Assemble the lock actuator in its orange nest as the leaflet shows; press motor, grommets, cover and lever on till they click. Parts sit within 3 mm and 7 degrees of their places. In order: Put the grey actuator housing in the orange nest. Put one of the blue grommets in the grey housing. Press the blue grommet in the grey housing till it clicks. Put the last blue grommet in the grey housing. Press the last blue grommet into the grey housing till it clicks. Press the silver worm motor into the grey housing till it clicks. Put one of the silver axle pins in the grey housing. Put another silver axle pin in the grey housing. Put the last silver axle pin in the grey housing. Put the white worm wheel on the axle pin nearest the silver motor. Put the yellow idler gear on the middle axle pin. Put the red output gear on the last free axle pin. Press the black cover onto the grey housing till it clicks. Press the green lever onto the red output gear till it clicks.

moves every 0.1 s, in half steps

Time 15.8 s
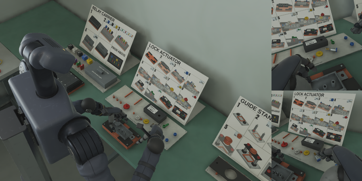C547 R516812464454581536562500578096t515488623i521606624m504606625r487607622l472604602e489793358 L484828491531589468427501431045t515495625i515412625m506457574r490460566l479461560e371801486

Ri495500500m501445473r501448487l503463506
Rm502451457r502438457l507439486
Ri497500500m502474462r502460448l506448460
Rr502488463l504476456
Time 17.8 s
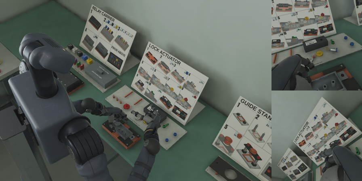C547 R514781482444493582576533555072t515488623i515605624m506543575r490540567l478539560e485795359 L484828491531589468427501431045t515495625i515412625m506457574r490460566l479461560e371801486

R547436503544528593500e489506503
R559446492546526600500e487506505
R569460482550524607500e486506503
R577478474553524610500
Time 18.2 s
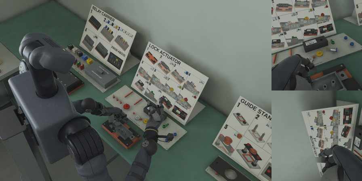C547 R528767480489436576549563560072t515488623i515605624m506543575r490540567l478539560e483796360 L484828491532589468427501431045t515495625i515412625m506457574r490460566l479461560e371801486

R582496465553524613500
R585516459557524614500
R583538455562524615500e483510512
R575556455564524615500e488508513
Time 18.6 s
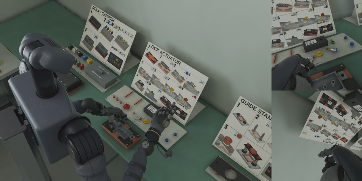C547 R549770470562433541507556582072t515488623i515605624m506543575r490540567l478539560e480798362 L484828491531589468427501431045t515495625i515412625m506457574r490460566l479461560e371801486

R564568456567526612500e495506511
R552578459570528610500e496506516
R539582468571528605500e499508518
R525580477571528602500e502508521
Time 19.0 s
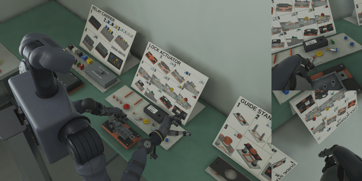C547 R563789460600494502498506600072t515488623i515605624m506543575r490540567l478539560e479799365 L484828491531589468428501431045t515495625i515412625m506457574r490460566l479461560e371801486

R512574487570530598500e504506523
R501566496569532593500e506506525
R492558506566532587500e508506527
R483548512562532583500e509506525
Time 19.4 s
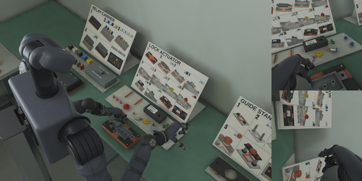C547 R563805458583555495527467591072t515488623i515605624m506543575r490540567l478539560e480800370 L484828491531589468428501431045t515495625i515412625m506457574r490460566l479461560e371801486

R478536518558532579500e509504525
R474528522552530573500e511502524
R471520525546528568500e509502522
R470512526540526562500e509502522
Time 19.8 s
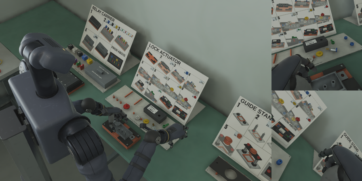C547 R557815462540591512567462563072t515488623i515605624m506543575r490540567l478539560e482801375 L484828491532589468428501431045t515495625i515412625m506457574r490460566l479461560e371801486

R468506525534524557500e509502520
R471502522530520550500e508502515
R474498519525516543500e506502514
R478498518520514538500e507500512
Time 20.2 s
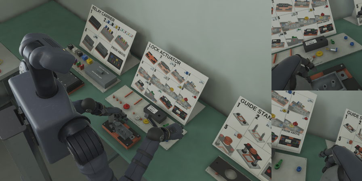C547 R548816469501594535590484541072t515488623i515605624m506543575r490540567l478539560e484802379 L484828491531589468428501431045t515495625i515412625m506457574r490460566l479461560e371801486

R482496513515512531500e506500511
R486496509509508522500e503500508
R490496507506506514500e503500506
R496498504503502508500
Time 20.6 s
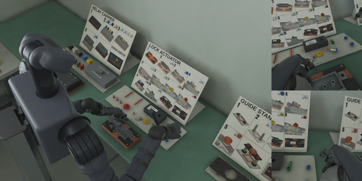C547 R544815472488590543594497533072t515488623i515605624m506543575r490540567l478539560e484802381 L484828491532589468427501431045t515495625i515412625m506457574r490460566l479461560e371801486

R499500501502500504500
hold
hold
R499506499t500505501i500490501 L499482501t500495500i500506500
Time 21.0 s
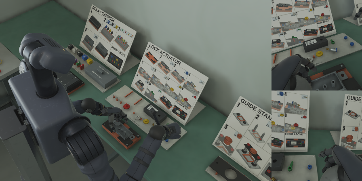C547 R544815472486589544594499533072t515488623i515605624m506543575r490540567l478539560e485802381 L484828491531589468427501431045t515495625i515412625m506457574r490460566l479461560e371801486

R499510499t500512501i500484501 L496462504499502501500t500489500i500512500
R500512500t500513501i500485501 L485452525496508499500t500489500i500512500e492494550
R500512500t500513500i500487500 L468452549494514495500t500490500i500512500e469480586
R499512501t500512500i500487500 L454466569493520493500t500491500i500507500e444460606
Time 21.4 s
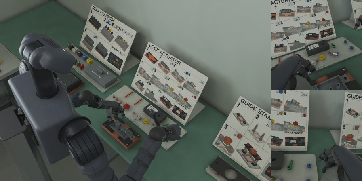C547 R544817472486589544594499533048t515502624i515586625m506543575r490540567l478539560e484802380 L480819496531588465424501435027t515483625i515426625m506457574r490460566l479461560e369800496

R497512503t500512500i500488500 L447482579491522495500t500491500i500505500e430438618
R499512501t500512500i500488500 L443490584491524495500t500501500i500503500e427416621
R500516500t500511500i500494500 L446492581489524495500t501496499i501509499m500499499r500500499l500500499e430400615
R501518499t500509500i500495500 L450490574489522495500t500499500i500502500m500499500r501500500l501500500
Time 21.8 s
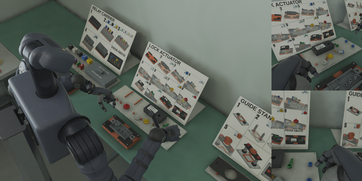C547 R544820472486589543594499533026t515517624i515572625m506543575r490540567l478539560e483802380 L468816513527584454414500450018t515478624i515432625m506457574r490460566l478461560e354782522

R501520499t500501500i500499500 L455490568490518496500t500493499i500505499m500500499r500500499l500500499
R500522500t500508498i501487497m500500498r500501498l501501499 L468494552493514496500t500498500i499498500m500500501r500500501l500501500
R499522499t500502500i500498500m500501500r500501499l501500500 L478496535496508499500t500497499i500502499r499500500
R499522499t500503500m500500501 L489498514497504500500t500501500i500498500r500500501l500500501
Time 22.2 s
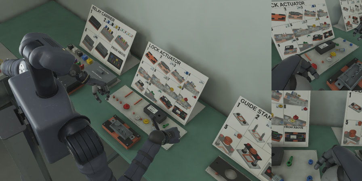C547 R544824472486589543594499533015t515524624i516564624m506543573r490540566l479539559e481802379 L461814524524581447409500459013t515473624i515434625m506457574r490460566l478461559e348764536

R500522497t501509499i501494499m500500501 L497500503
R500518500500500497500t502525492i503475491m500500497r500500497l500500498 Lt500501501
R500514500t500503500i500497500m500500499r500499500l500501500
R500512500t499491502i499512503m500500501r500500501l500500501 L499500499
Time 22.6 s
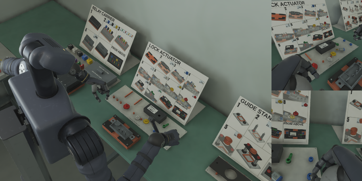C547 R544829472487589543594498533000t516539621i517552621m506544572r490540564l479539558e480802379 L460814525523581446408500460014t515474624i516433625m506456574r490460566l478461560e348763537

R500510500t499487504
R500510500
R501510499
R501510499t500499500
